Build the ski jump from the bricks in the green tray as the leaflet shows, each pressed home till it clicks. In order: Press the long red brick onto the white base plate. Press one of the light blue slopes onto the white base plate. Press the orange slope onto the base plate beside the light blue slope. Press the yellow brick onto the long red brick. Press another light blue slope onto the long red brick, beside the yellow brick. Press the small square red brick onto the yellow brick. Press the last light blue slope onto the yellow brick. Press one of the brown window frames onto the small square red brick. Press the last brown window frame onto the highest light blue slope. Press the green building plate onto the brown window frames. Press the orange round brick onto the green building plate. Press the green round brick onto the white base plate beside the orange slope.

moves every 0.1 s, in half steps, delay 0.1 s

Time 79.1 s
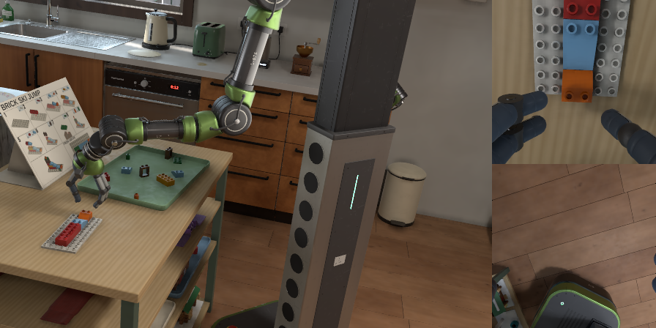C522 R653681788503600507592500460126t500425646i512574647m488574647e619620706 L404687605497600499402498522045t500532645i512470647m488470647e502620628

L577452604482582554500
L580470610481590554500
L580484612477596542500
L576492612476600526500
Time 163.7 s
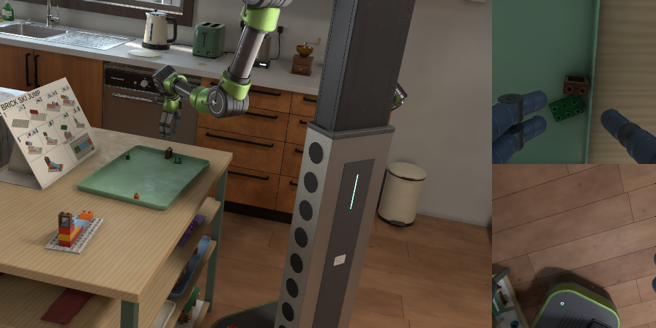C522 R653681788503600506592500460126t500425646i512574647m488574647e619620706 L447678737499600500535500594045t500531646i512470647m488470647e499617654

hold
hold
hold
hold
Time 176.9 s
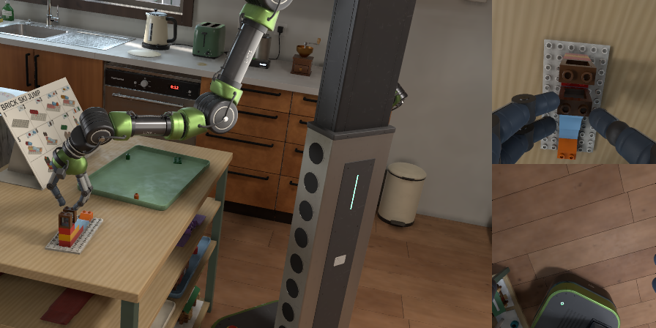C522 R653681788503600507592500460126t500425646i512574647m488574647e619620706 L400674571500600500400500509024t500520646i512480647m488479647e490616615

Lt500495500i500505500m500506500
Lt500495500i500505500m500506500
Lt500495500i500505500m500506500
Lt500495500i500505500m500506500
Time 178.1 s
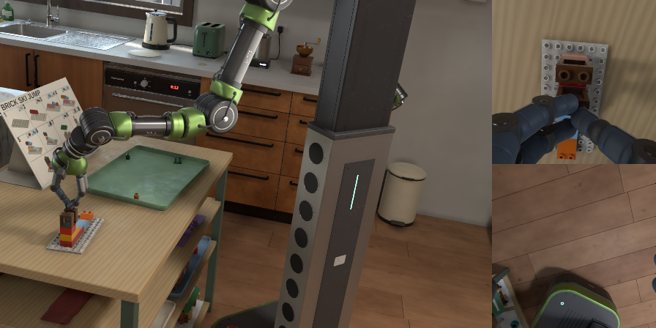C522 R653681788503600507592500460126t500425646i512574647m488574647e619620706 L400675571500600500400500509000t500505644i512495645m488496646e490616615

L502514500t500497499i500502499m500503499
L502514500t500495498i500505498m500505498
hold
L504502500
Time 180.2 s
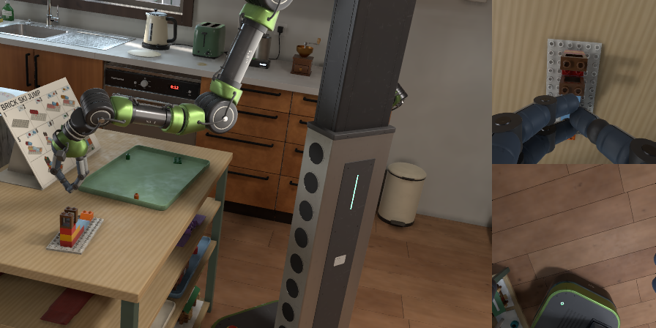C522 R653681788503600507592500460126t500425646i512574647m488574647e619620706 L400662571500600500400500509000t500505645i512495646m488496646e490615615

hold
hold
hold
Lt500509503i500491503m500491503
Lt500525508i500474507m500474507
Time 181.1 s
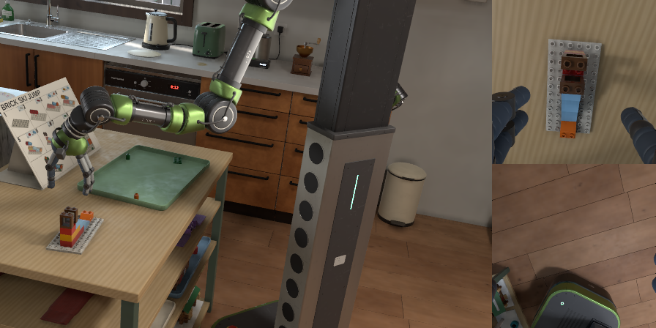C522 R653681788503600507592500460126t500425646i512574647m488574647e619620706 L400661570500600500400500509107t500563650i512441651m488438651e490615615

Li500485495
hold
L502500504t500498499i500500498m500502499
L510500523498506504500t500488500i500511500m500511500
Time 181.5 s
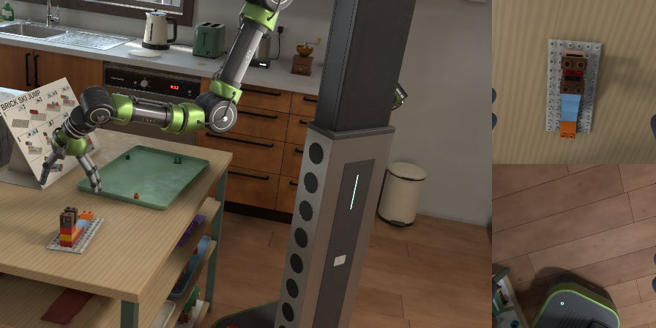C522 R653681788503600507592500460126t500425646i512574647m488574647e619620706 L400661570500600500400500509126t500575645i512427647m488427647e490615615

L520500548497514508500m500512500
L535500583490526523500t500489500i500511500m500511500
L548498614481536538500t500489499i500510499m500511499
L558500640474548550500t500489500i500510500m500511500
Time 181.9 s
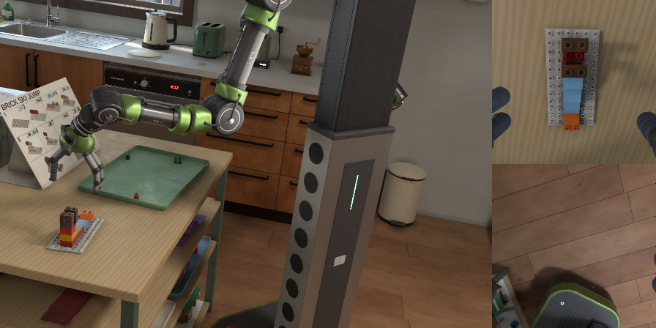C522 R653681787503600507592500460126t500425646i512574647m488574647e619620706 L403661578494600497402494517104t500561646i512441647m488440647e495618619

L565498655473558557500t500489500i500511500m500511500
L568498663478568544500t500488498i500512498m500512497
L568496663482574528500t500488494i500511495m500512494
L564498663485580511500t500488489i500512489m500513488
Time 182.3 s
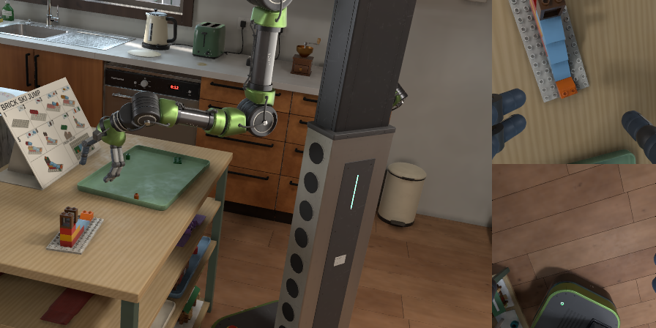C522 R653681788503600506592500460126t500425646i512574647m488574647e619620706 L412661603466593490416475549075t500547645i512454646m488455645e521621634

L560500663484584501500t500487486i500513486m500513487
L560500663484588497500t500489489i500511489m500511490
L560500663484592497500t500496498i500500499m500499500
L562500665484596499500t500499499i500499500m500500499
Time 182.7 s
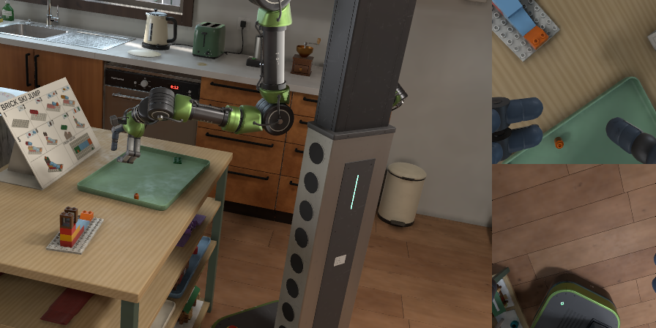C522 R653681788503600507592500460126t500425646i512574647m488574647e619620706 L421661629461592497447480582045t500532631i512470632m488470632e534620638

L562500665486598499500t500499498i500501498m500502498
L562500665486600501500t500498497m500503496
L562500663486600503500t500498498i500503497m500502498
L560500663486600505500t500497500i500503499m500503500
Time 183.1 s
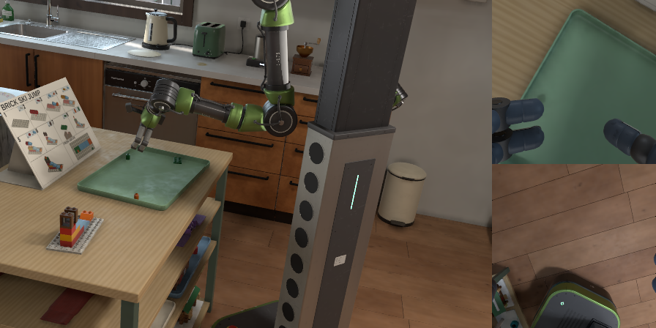C522 R653681788503600506592500460126t500425646i512574647m488574647e619620706 L430661655463592509495489599043t500530630i512470631m488471631e538619634

L562502663486600505500t500498500m500501500
L562502663487598507500t500496498i500503499m500503499
L560500665489596509500t500499500i500501500m500501500
L560502665489592509500t500496499i500502499m500503499
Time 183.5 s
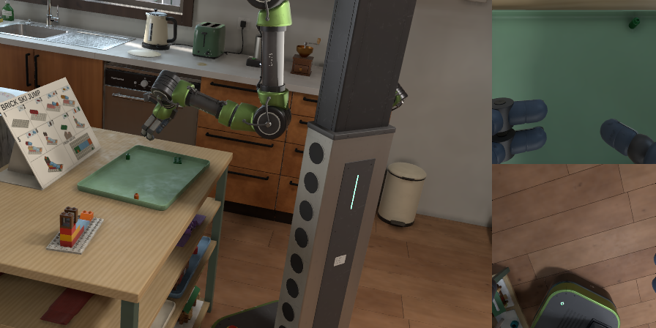C522 R653681788503600506592500460126t500425646i512574647m488574647e619620706 L440661681467592520546498589037t500527629i512473630m488473630e533620628

L560506665491588509500t500501501i500501501m500500501
L560520663486584501500
L558536660477580494500
L548564644464572481500
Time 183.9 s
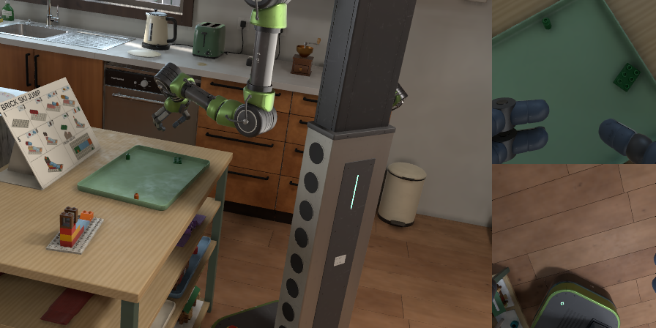C522 R653681788503600506592500460126t500425646i512574647m488574647e619620706 L449663707474593527581506558037t500527629i512474631m488474631e520621631

L539586627453566472500
L528600594453554470500
L519602563460544473500
L513590533472532482500
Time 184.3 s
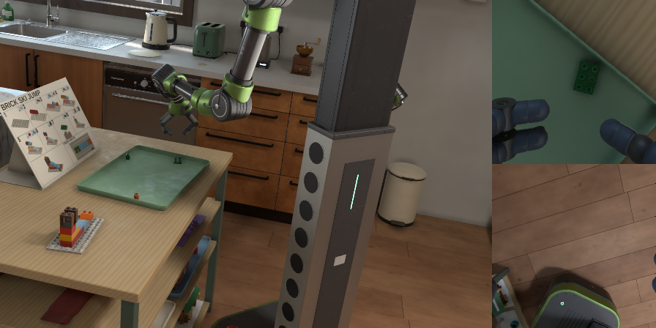C522 R653681788503600506592500460126t500425646i512574647m488574647e619620706 L455679728497600507597502523037t500528629i512474631m488473631e498616655

L509572513483522489500
L506546501
L504524498498506498500
hold
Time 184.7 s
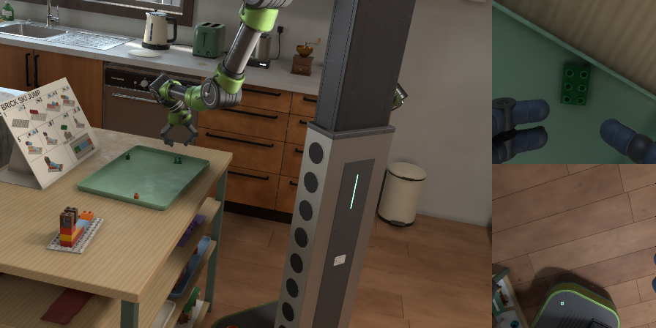C522 R653681788503600507592500460126t500425646i512574647m488574647e619620706 L456688729502600500599498513037t500528629i512474631m488473631e493613662

hold
hold
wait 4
L498500498
hold
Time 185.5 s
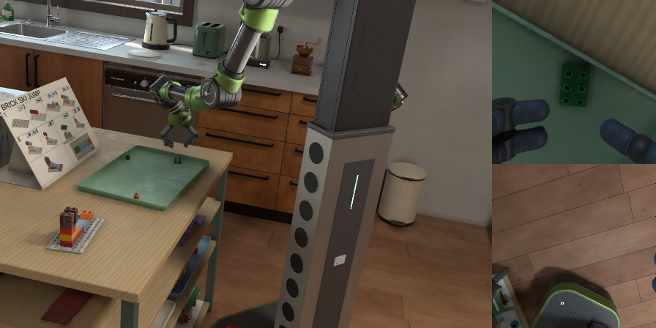C522 R653681788503600506592500460126t500425646i512574647m488574647e619620706 L457689729502600500599498513037t500528629i512474631m488473631e492613662

hold
L500498498
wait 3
L502524496
L502548496500502500500
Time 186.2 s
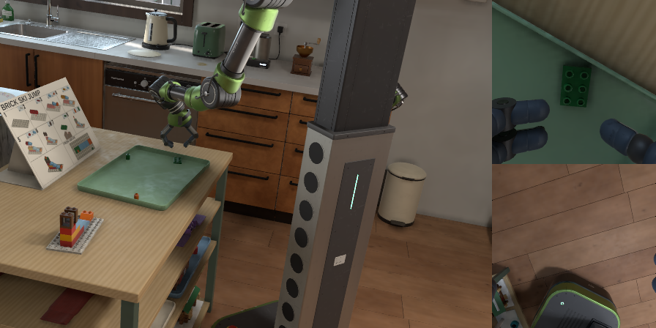C522 R653681788503600506592500460126t500425646i512574647m488574647e619620706 L456689729502600500599498513037t500528629i512474631m488473631e492613663

L502564496
L500564496
L502554496
L502542496
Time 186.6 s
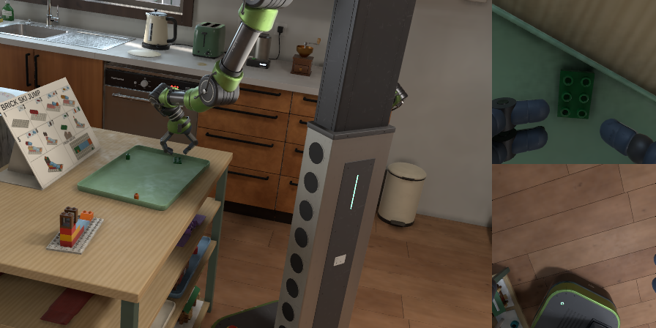C522 R653681788503600506592500460126t500425646i512574647m488574647e619620706 L457697729502600500599498512037t500528629i512474631m488473631e490611665

L502528498
L500520498
L500510498
hold
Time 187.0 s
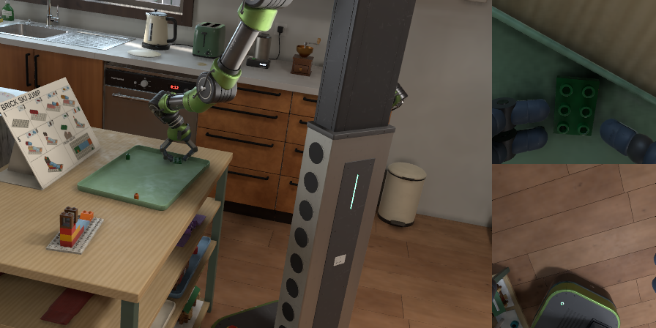C522 R653681788503600506592500460126t500425646i512574647m488574647e619620706 L457703729502600500599498512037t500528629i512474631m488473631e488610667

hold
Lt500496500i500505500m500505500
Lt500495500
Lt500495500i500505500m500505500
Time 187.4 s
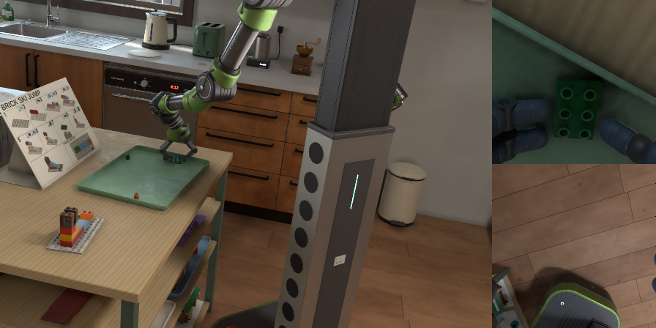C522 R653681788503600506592500460126t500425646i512574647m488574647e619620706 L457703729502600500599498512034t500526629i512476631m488475631e488610667

Lt500495500i500505500m500505500
Lt500495500i500505500m500505500
Lt500495500i500505500m500505500
Lt500495500i500501500m500505500
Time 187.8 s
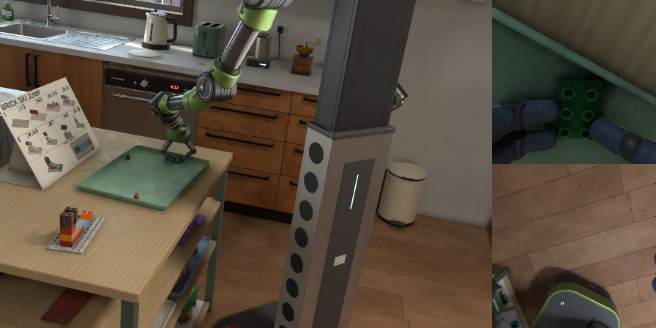C522 R653681788503600506592500460126t500425646i512574647m488574647e619620706 L457703729502600500599498512022t500520629i512481631m488481631e488610667

Lt500495500m500500499
Lt500499499i500503498m500502498
Lt500498498i500504498m500504498
hold
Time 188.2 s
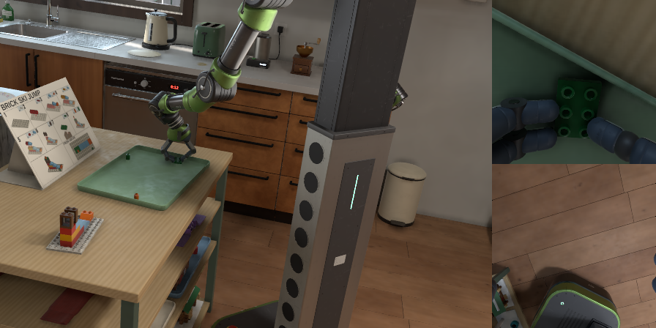C522 R653681788503600506592500460126t500425646i512574647m488574647e619620706 L457703729502600500599498512021t500519630i512481631m488481631e488610667

hold
Lt500497499m500503499
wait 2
L500498498
L500494498
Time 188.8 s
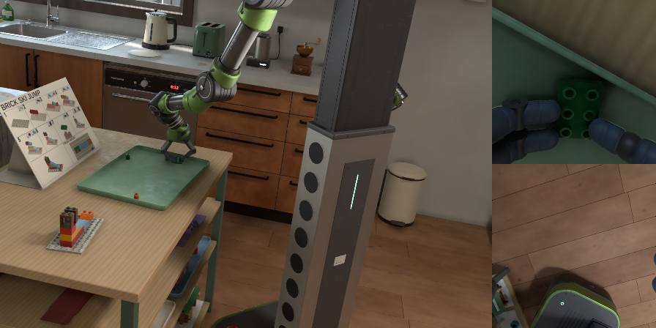C522 R653681788503600506592500460126t500425646i512574647m488574647e619620706 L457703729502600500599498512021t500520629i512482631m488482631e488610667

L500488498
L500480498
L500462498
L500440496502496500500
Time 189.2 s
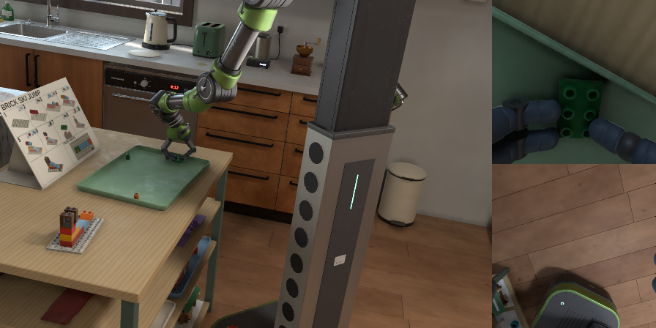C522 R653681788503600506592500460126t500425646i512574647m488574647e619620706 L457701729502600500599498512021t500520630i512482631m488482631e489610667

L499414490510486505500
L496394480519476510500
L493382460534466519500
L487376437544456526500
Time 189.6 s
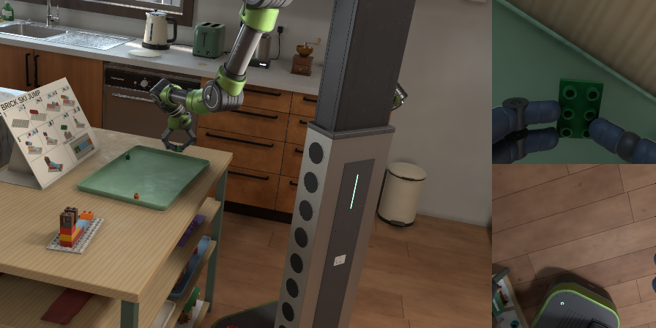C522 R653681788503600506592500460126t500425646i512574647m488574647e619620706 L456686727496600508598502522021t500520630i512482631m488482631e497616655

L478384410549448528500
L466402380544438524500
L456430359533430515500
L449458346522424504500
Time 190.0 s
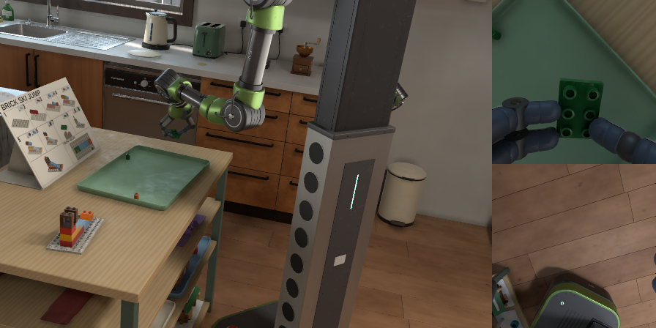C522 R653681788503600507592500460126t500425646i512574647m488574647e619620706 L452671715480594526588506547021t500520630i512482631m488482631e511621638

L444480338516420495500
L442492336511416491500
L442498334511412491500
L442500332511408491500
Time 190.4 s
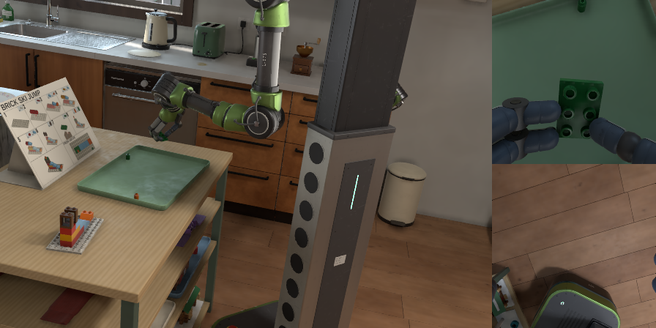C522 R653681788503600506592500460126t500425646i512574647m488574647e619620706 L443667690471592524561499580021t500520630i512482631m488482631e527621628

L442502332511406493500
L442502332511404493500
L444502332514402495500
L442502332514402497500
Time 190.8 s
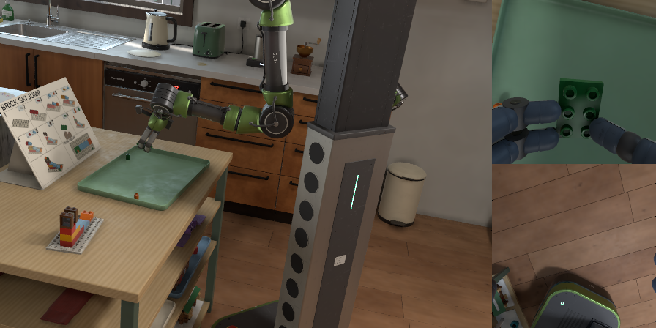C522 R653681788503600507592500460126t500425646i512574647m488574647e619620706 L434667664465593514515490598021t500520630i512482631m488482631e536619630

L442502332514402499500
L442502332514404499500
L442502332516406501500
L439502331516408503500
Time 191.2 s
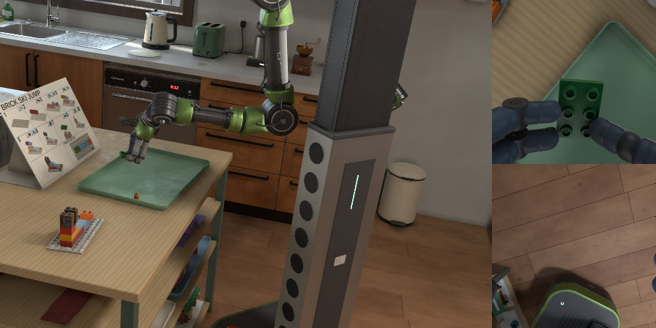C522 R653681788503600506592500460126t500425646i512574647m488574647e619620706 L424667635462593502458481589021t500520630i512482631m488482631e537619637

L439502331514410505500
L439502331514414505500
L439502331514418499500
L439502331517422487500
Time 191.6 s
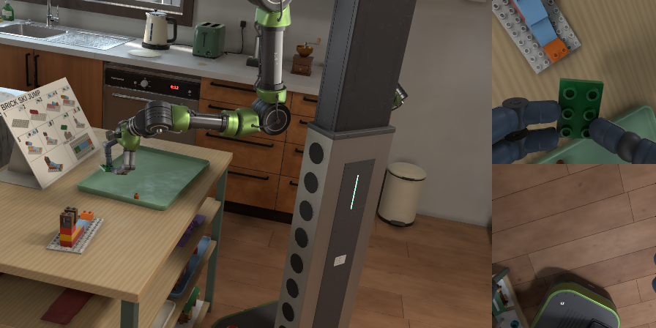C522 R653681788503600506592500460126t500425646i512574647m488574647e619620706 L417668612462592493427474563021t500520630i512482631m488482631e531620638

L437504331520428472500
L436506333524434456500t500496498i500502499m500502499
L440510342524444452500
L448514362523454458500
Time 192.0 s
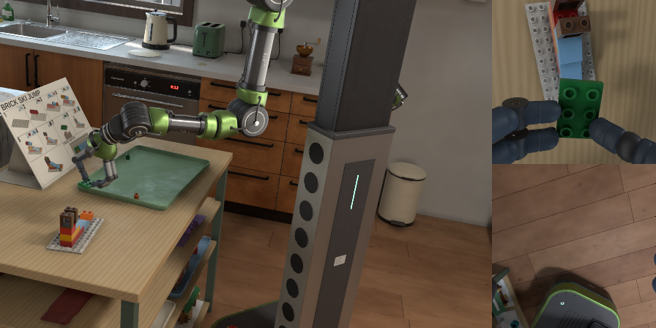C522 R653681788503600506592500460126t500425646i512574647m488574647e619620706 L408669586479598493406482528021t500520629i512482631m488482631e513621631

L461522391516466471500
L476532428509478483500
L488530459503488492500
hold
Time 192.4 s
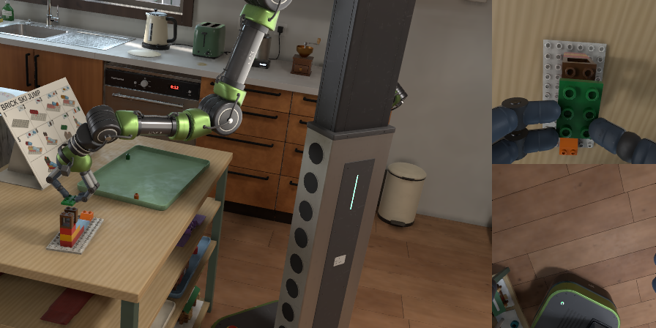C522 R653681787503600507592500460126t500425646i512574647m488574647e619620706 L402673570496600500400496509021t500520629i512482631m488482631e494617617

L499508492
hold
hold
hold
L502504500500500502500
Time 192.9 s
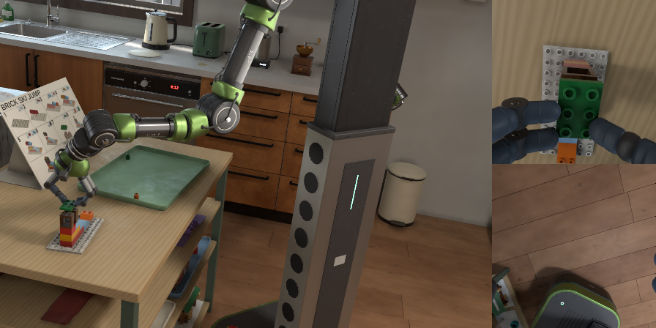C522 R653681788503600507592500460126t500425646i512574647m488574647e619620706 L401675568497600500400497508021t500520629i512482631m488482631e492616615

L502506500500498504500
L502512500
L502514500
L502514500
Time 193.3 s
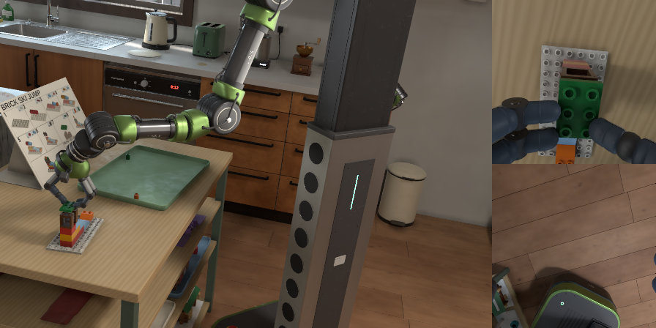C522 R653681788503600507592500460126t500425646i512574647m488574647e619620706 L401676568496600500400496507021t500520629i512482631m488482631e492616616

L502512500
hold
L500504500
hold
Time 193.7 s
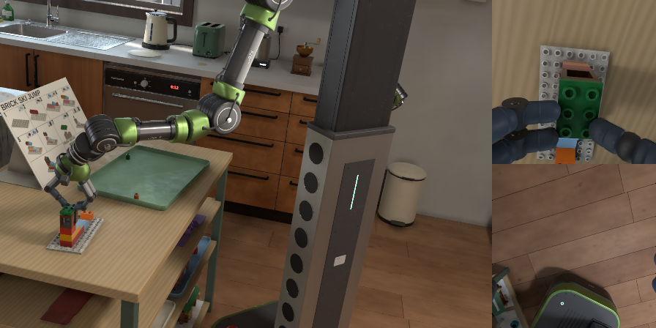C522 R653681788503600507592500460126t500425646i512574647m488574647e619620706 L401678569495600500400495507021t500520629i512482631m488481631e493616616

hold
L500500500
L500498500
L500496500500502500500
hold
L500500500
L502504500
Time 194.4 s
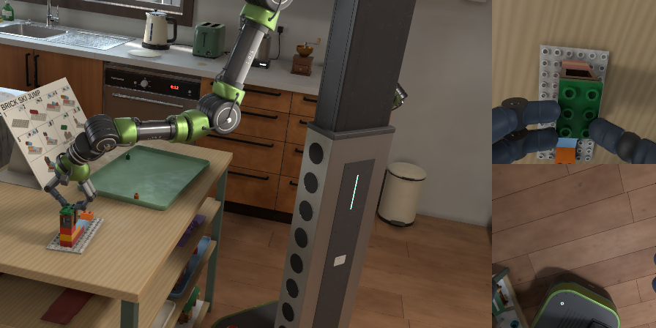C522 R653681788503600507592500460126t500425646i512574647m488574647e619620706 L401678569496600500400496507021t500520629i512482631m488481631e492616616

hold
L502504500
hold
hold
Lt500497499i500502500
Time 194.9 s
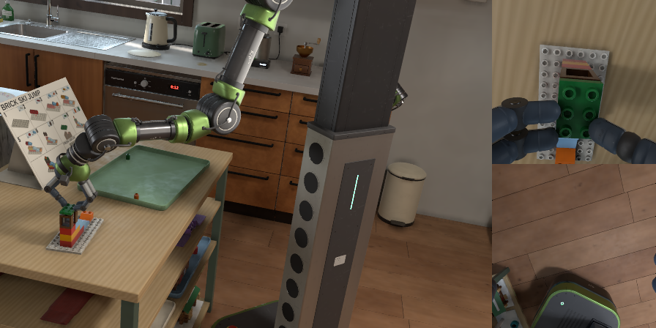C522 R653681788503600507592500460126t500425646i512574647m488574647e619620706 L401678569495600500400495508022t500520629i512481631m488481631e492616616

Lt500499500i500501500m500501500
L502500500t500501500i500499500m500499500
Lt500502500i500498500m500498500
Lt500504500i500496500m500496500
Lt500505500i500495500m500495500
Lt500507500i500494500m500494500
Lt500504500
hold
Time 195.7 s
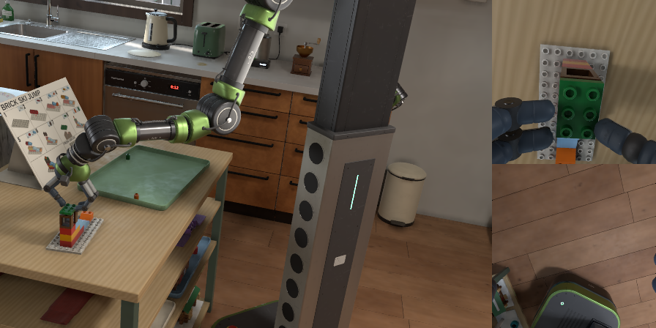C522 R653681788503600507592500460126t500425646i512574647m488574647e619620706 L401678569495600500400495508033t500526629i512476631m488476631e493616616

hold
hold
L500492500
L500484498t500497500i500503499m500503499
L497484490500500496500t500498499i500502499m500502499
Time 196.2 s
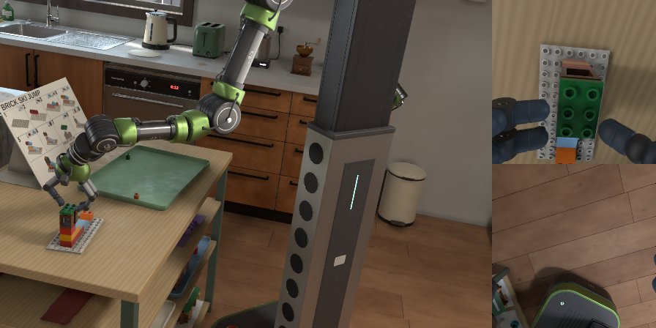C522 R653681788503600507592500460126t500425646i512574647m488574647e619620706 L401678569495600500400495508036t500527629i512474631m488474631e493616616

L496490480501500490500t500498501i500503500m500503500
L496496480t500499500i500502500m500502500
L497498486t500500501i500500501m500500501
Lt500499500i500501500m500501500
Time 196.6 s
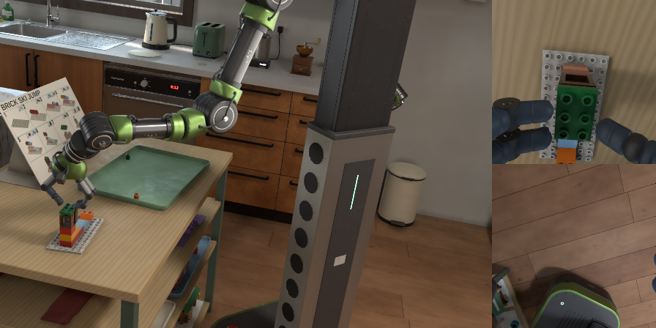C522 R653681788503600507592500460126t500425646i512574647m488574647e619620706 L401676566500600500400500508031t500525629i512477631m488477631e489615613

Lt500496500i500504500m500504500
Lt500495500i500505500m500505500
Lt500495500i500505500m500505500
Lt500495500i500505500m500505500
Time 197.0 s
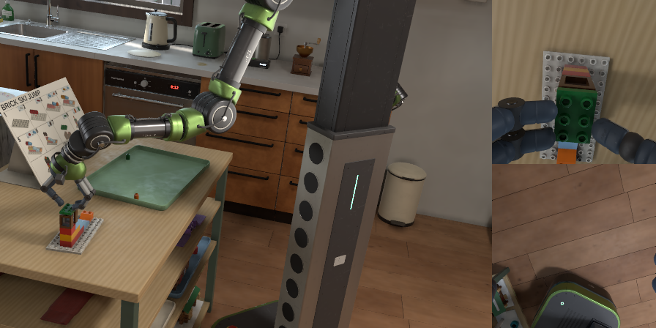C522 R653681788503600507592500460126t500425646i512574647m488574647e619620706 L401676566500600501400500508024t500521630i512480631m488480631e489615613

Lt500495500i500505500m500505500
Lt500495500i500505500m500505500
Lt500495500i500505500m500505500
Lt500495500i500505500m500505500
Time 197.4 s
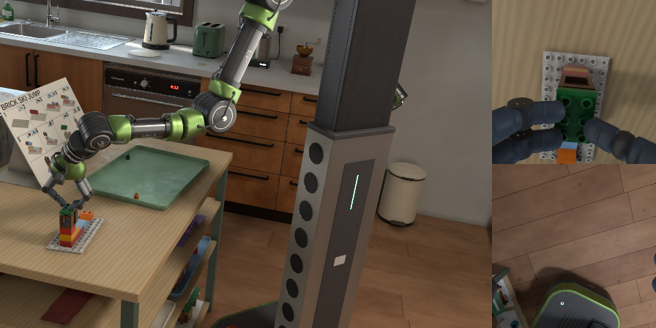C522 R653681787503600507592500460126t500425646i512574647m488574647e619620706 L401676566500600501400500508011t500514630i512486631m488486631e489615613

Lt500495500i500505500m500505500
Lt500495500i500505500m500505500
Lt500495500i500505500m500505500
Lt500495500i500505500m500505500
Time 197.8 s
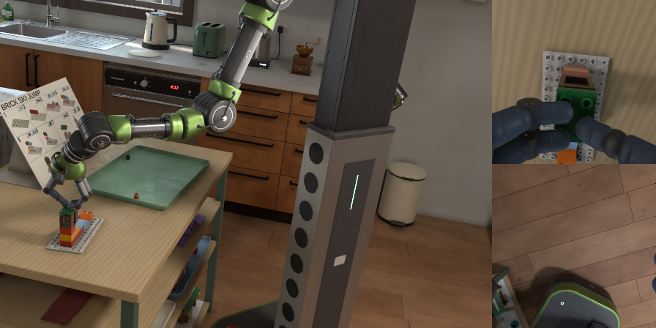C522 R653681788503600507592500460126t500425646i512574647m488574647e619620706 L401676566500600500400500508000t500509630i512492631m488492631e489615613

Lt500498499i500502499m500502499
L502504500t500497498i500503498m500503498
L502510500t500497498
L502516500i500502499m500502499
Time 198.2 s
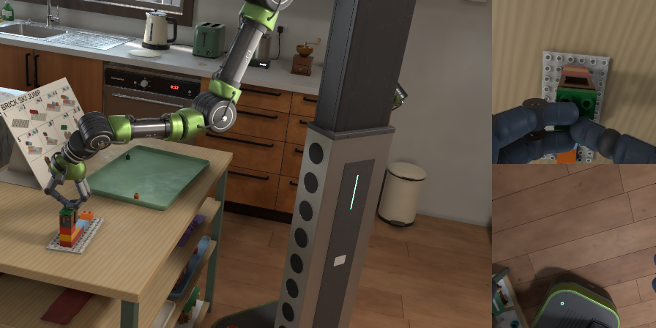C522 R653681788503600507592500460126t500425646i512574647m488574647e619620706 L401676566500600500400500508000t500506629i512495630m488495630e489615613

L500518500
L502522500
L502526500
hold
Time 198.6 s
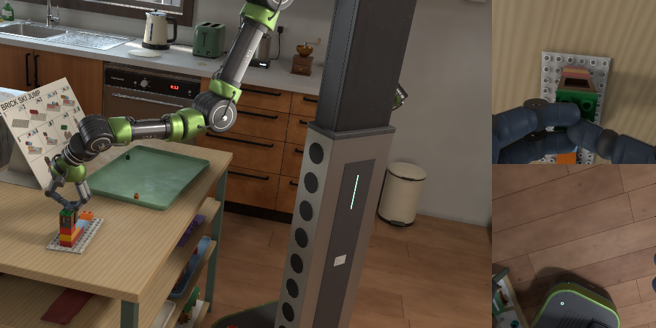C522 R653681788503600506592500460126t500425646i512574647m488574647e619620706 L401678566499600500400499508000t500504627i512496629m488496629e489615613

L502518500
L502502500
L502482500
L500466500
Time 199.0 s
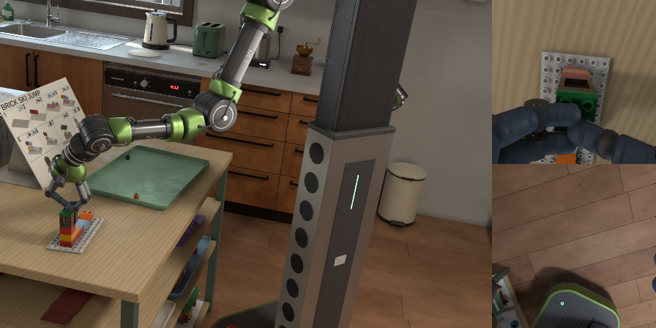C522 R653681788503600506592500460126t500425646i512574647m488574647e619620706 L401678566499600500400499508000t500504627i512496629m488496629e489615613

L500456498
L502462500
hold
hold
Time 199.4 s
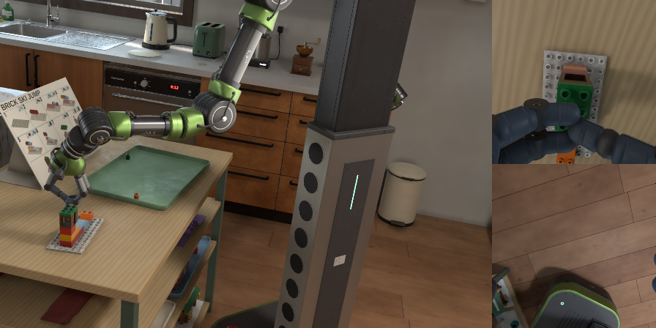C522 R653681787503600507592500460126t500425646i512574647m488574647e619620706 L400673566500600500400500508000t500505628i512495630m488495630e489615613

hold
hold
Lt500499500i500501500m500501500
Lt500505505i500495506m500495506
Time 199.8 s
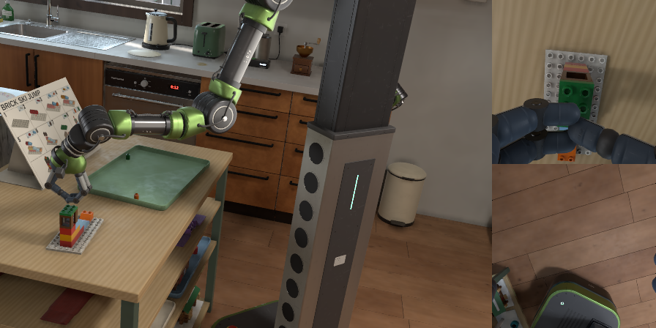C522 R653681787503600507592500460126t500425646i512574647m488574647e619620706 L401672566500600501400500508000t500505628i512495630m488495630e489615613

Lt500529519i500474518m500474518
Lt500554520i500451520m500455521
Lt500561511i500442511m500448513
Li500460502m500455501
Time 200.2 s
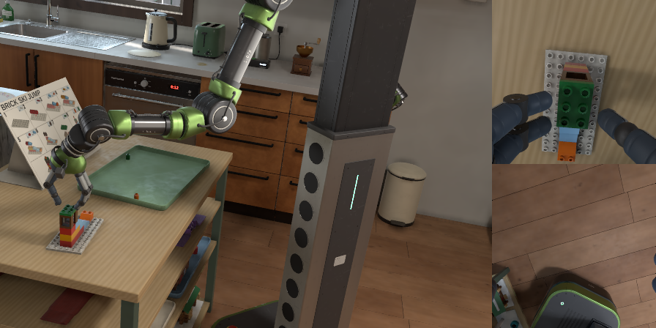C522 R653681788503600507592500460126t500425646i512574647m488574647e619620706 L401672566500600501400500508059t500540649i512463650m488465650e489615613

Li500477497m500471496
Lt500510498i500486497m500483496
Lt500505499
L502498498i500495498
